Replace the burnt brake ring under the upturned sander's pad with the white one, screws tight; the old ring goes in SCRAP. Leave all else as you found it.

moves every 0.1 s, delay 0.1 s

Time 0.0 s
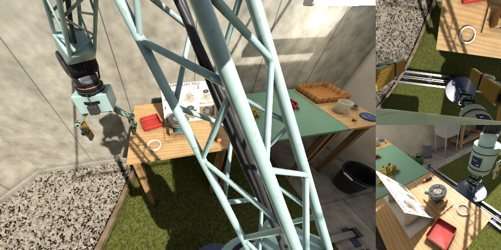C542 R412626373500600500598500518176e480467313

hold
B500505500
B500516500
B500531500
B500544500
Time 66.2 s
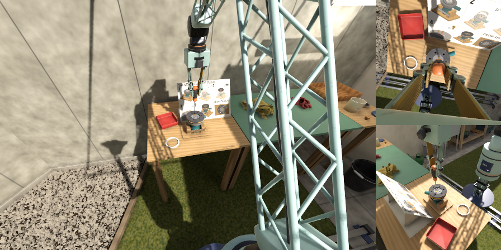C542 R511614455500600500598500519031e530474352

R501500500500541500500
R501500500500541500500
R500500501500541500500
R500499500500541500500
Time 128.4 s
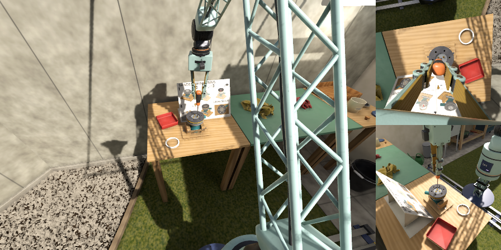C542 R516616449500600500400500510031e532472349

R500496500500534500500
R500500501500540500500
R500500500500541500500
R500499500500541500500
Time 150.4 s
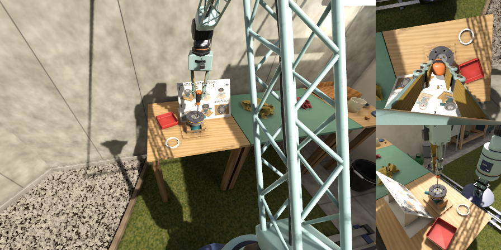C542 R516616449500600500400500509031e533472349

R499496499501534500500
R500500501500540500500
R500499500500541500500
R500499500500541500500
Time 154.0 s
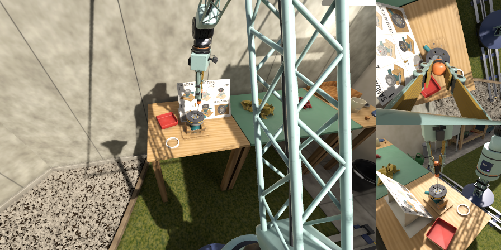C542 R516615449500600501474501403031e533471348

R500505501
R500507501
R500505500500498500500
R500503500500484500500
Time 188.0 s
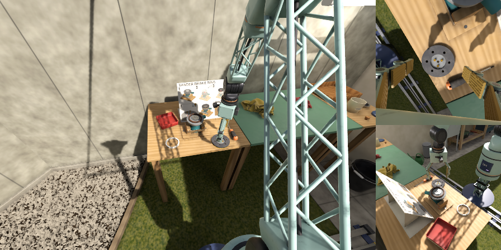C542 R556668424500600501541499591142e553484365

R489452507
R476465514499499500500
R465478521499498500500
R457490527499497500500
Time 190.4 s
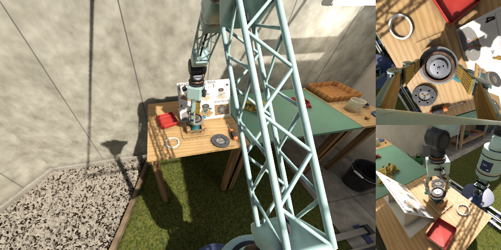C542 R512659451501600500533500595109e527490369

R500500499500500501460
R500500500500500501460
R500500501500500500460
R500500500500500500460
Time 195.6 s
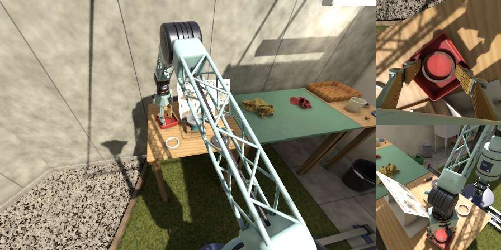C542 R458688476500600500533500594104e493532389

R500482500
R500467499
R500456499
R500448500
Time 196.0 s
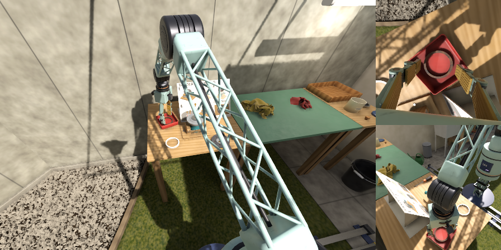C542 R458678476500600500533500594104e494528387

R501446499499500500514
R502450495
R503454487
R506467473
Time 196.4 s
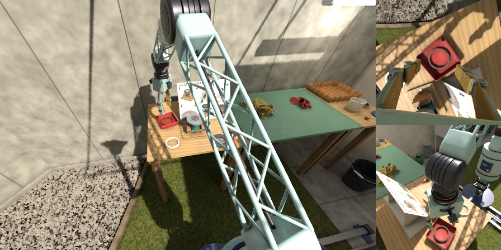C542 R458656475499600501533500594108e497515380

R510480461499500499500
R513490452
R514496448
R514499446
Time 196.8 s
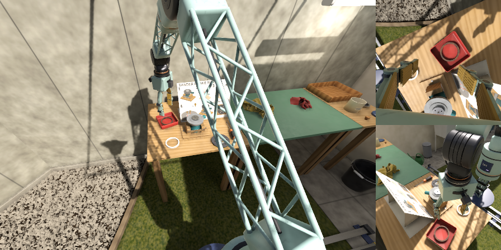C542 R463648458500600502533499594118e500499369

R514500446
R513501446
R513503447
R512510452
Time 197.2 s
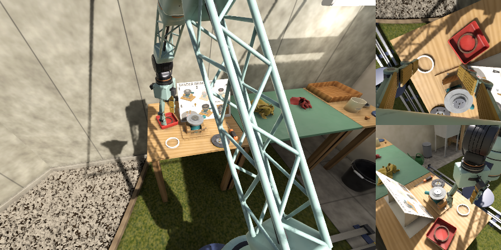C542 R469649435499600502533498594118e503485356

R511520459
R507534473
R504544486
R501550495
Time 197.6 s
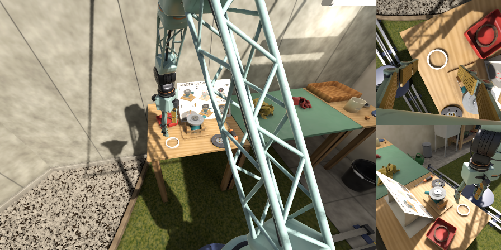C542 R472659421500600501533499594118e503481352

R501548498
R500536500
R500523500
R500510500
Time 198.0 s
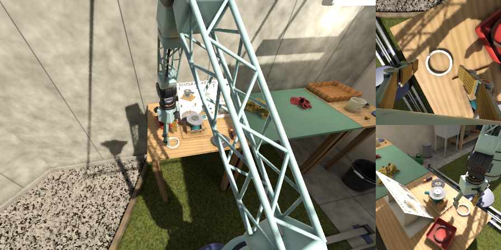C542 R473677420501600499533501594118e499492362

hold
R500500500
hold
R500501500500500500494
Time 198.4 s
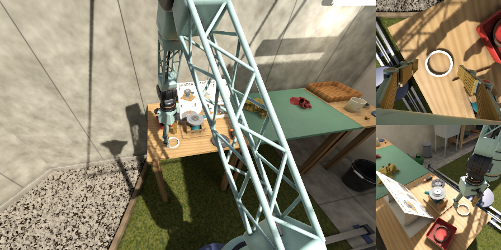C542 R473678420500600500533500594118e498494363

R500507500
R500513500
R500520501
R501521501
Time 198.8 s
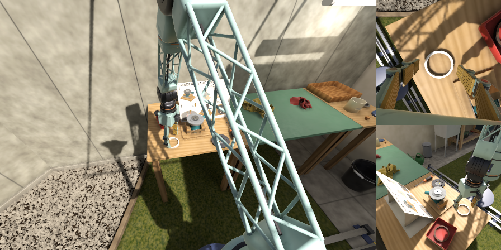C542 R473682420500600499533500594112e498495365

R501517501
R500510500
hold
hold
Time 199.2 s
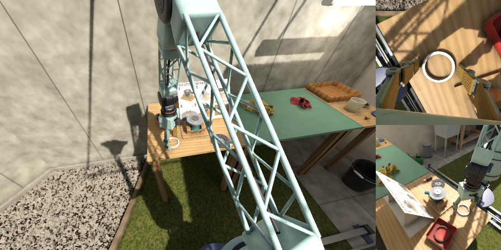C542 R473688420500600499533500594112e496500369

hold
R500500500501500500460
R500501500500500500460
R500500499500500500460
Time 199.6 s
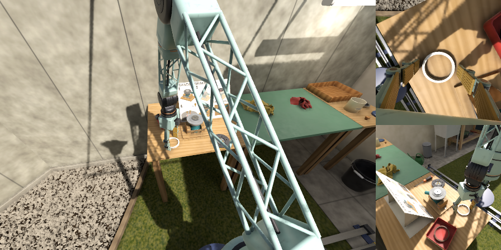C542 R473689420500600500533500594111e496500368

R500500500500500500460
R500500500500500500460
R500500500500500500490
R500500500500500500490
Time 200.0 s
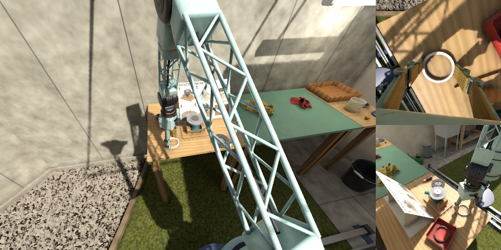C542 R473689420500600500533500594091e496500368

R500500500500500500490
hold
hold
hold
hold
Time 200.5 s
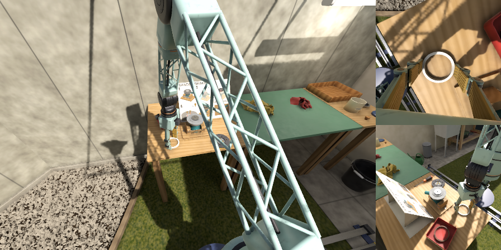C542 R473689420500600500533500594091e496500368

R500492500
R500482500
R500467500
R500456500
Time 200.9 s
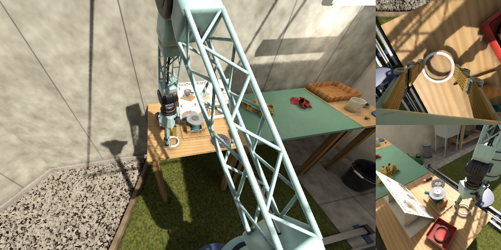C542 R473683420500600500533500594091e497498367

R501448499
R501446501
R505450505
R512457510
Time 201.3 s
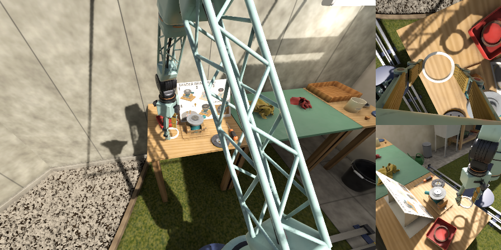C542 R473662420500600501533499594091e502485356

R523470519499501500500
R533481526499503500500
R540492532499503500500
R543498534500504499500
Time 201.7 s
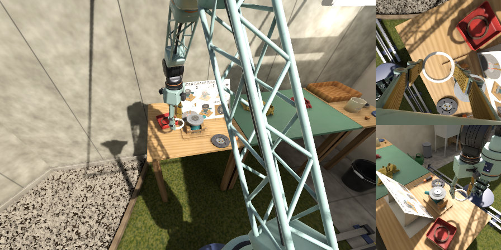C542 R484650428499600500535501594091e511479352

R544501535501504499500
R543501534501504499500
R541504532
R537508529501502498500
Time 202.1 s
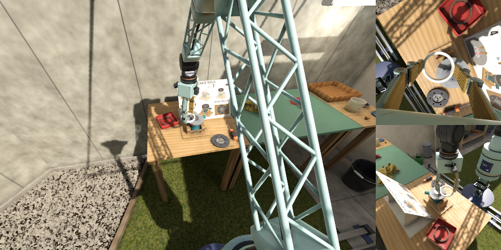C542 R502650443499600498540502592091e521483360

R527508521
R516506513
R507503505502500499500
hold
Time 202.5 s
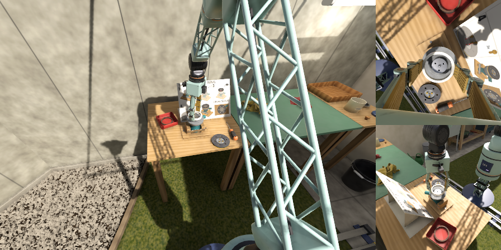C542 R512653450500600499541502591091e528488367

R500500500
hold
R500501500
R499503500
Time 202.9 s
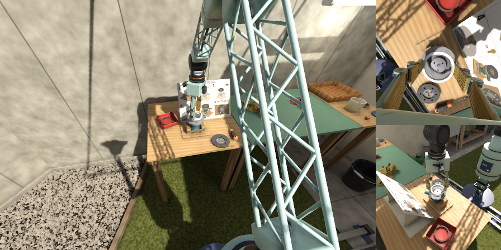C542 R512653451500600500541500591091e528487366

R499506500
R500509500
R500510500
R500510500
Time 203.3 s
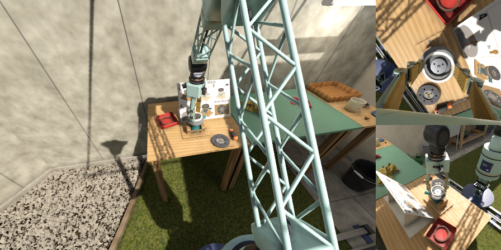C542 R512656451500600499541500591091e528489368

R500509500
R500506500501500500500
R500504500
hold
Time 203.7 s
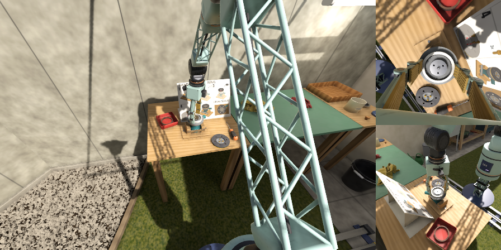C542 R512659451500600500541500591091e527490369

hold
R500501501500500500518
hold
hold
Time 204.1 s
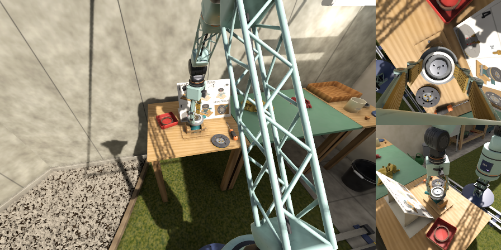C542 R512659451500600500541500591095e527490369

hold
R500499500
R500493499
R503485498500500500534
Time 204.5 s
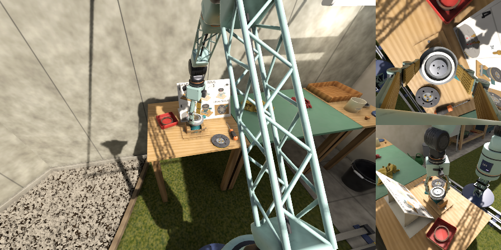C542 R512659451500600500541500591109e527490369

R511478493
R522476487
R534481480
R543489474
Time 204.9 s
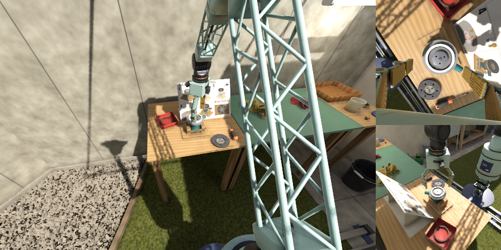C542 R519650447500600501541499591143e530484364

R547497472
R548499471
R548501470
R547504471
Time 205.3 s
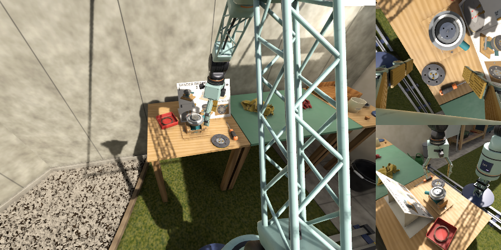C542 R538649435499600501541499591143e542477356

R542512475
R535523480
R522536487
R511547493
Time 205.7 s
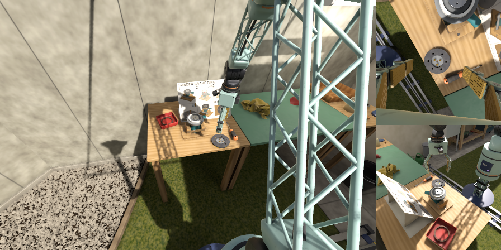C542 R555655425499600501541500591143e552475354

R503552498
R501550499
R500538500
R499526500
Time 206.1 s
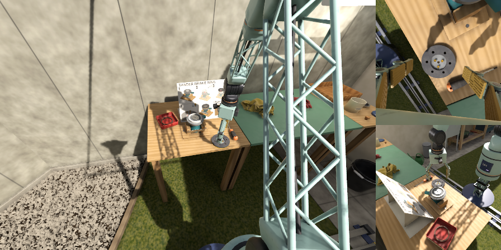C542 R556676424499600499541501591143e554486367

R500511500
R500503500
hold
hold
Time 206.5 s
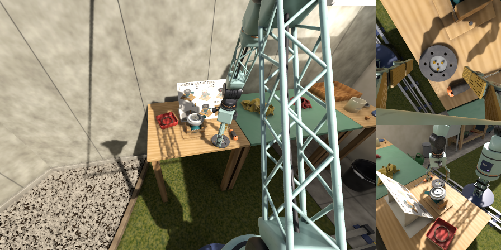C542 R556681424500600500541500591143e554491371

R500506500500500500496
R499513499
R499519499
R499520499
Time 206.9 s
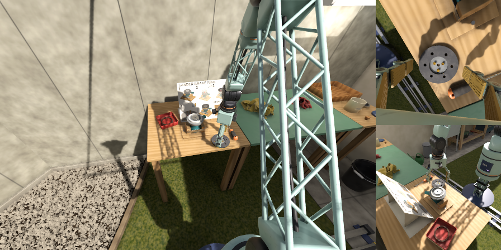C542 R556684424500600499541500591140e554492373

R500516500
R500510500
hold
hold
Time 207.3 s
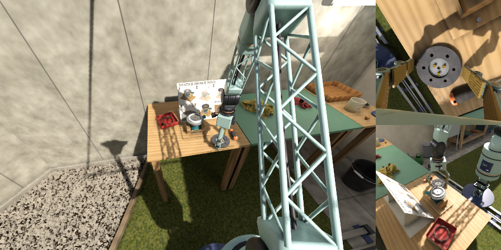C542 R556690424500600500541500591139e554497377

R500500500
R500500500500500500460
R500501500500500500460
R500500500500500500460
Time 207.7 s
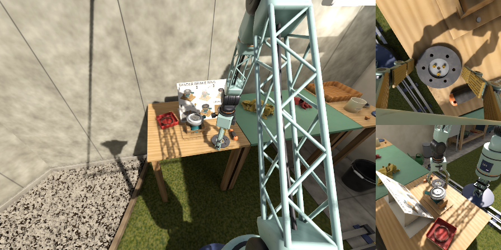C542 R556690424500600500541500591139e554497377

R500500500500500500460
R500500499500500500460
R500501500500500500490
R500501500500500500490
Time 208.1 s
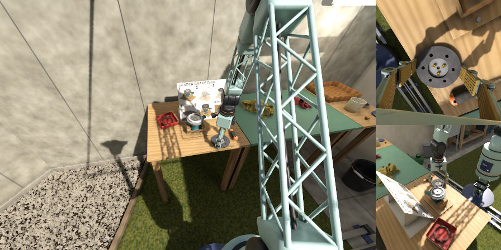C542 R556690424500600500541500591122e554497377

R500501500500500500490
hold
hold
hold
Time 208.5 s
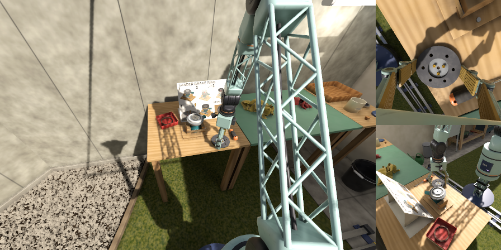C542 R556690424500600500541500591122e554497377

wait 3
R500498500
R500493501
R500480500
R500467500
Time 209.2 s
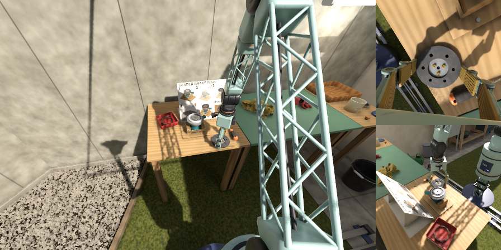C542 R556689424500600500541500591122e554496376

R500455500
R500449500
R499446500
R497446502
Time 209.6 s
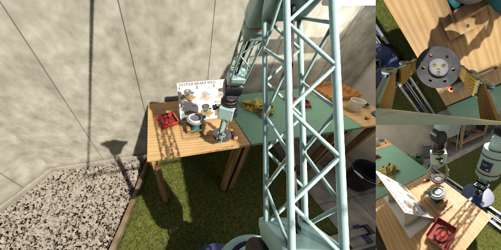C542 R556672423500600501541499591122e553484365

R490453507
R481462512
R469477519
R461488525
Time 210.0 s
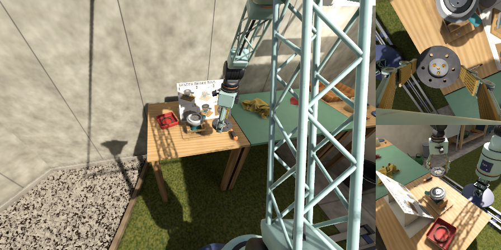C542 R552652426500600501541499591122e550474353

R455496529
R453499529
R453501528
R454503528
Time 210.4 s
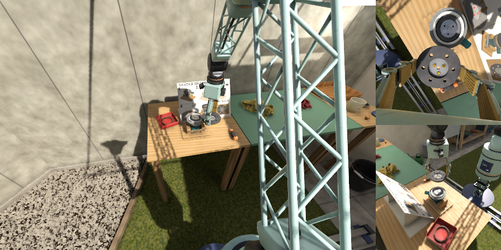C542 R534648437501600499541501591122e540478358

R458507526
R463511524
R474512516
R485511509
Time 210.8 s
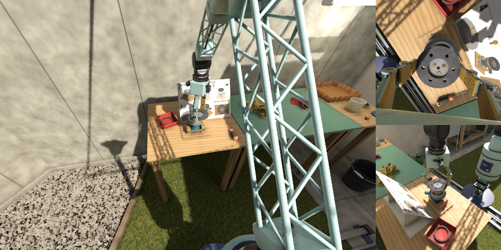C542 R516651448501600498541501591122e530485364

R494506503
hold
hold
R500500500
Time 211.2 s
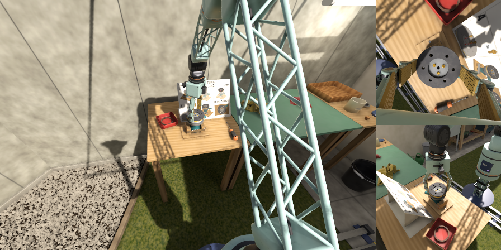C542 R512654451500600500541500591122e528488367

hold
hold
R500500501
hold
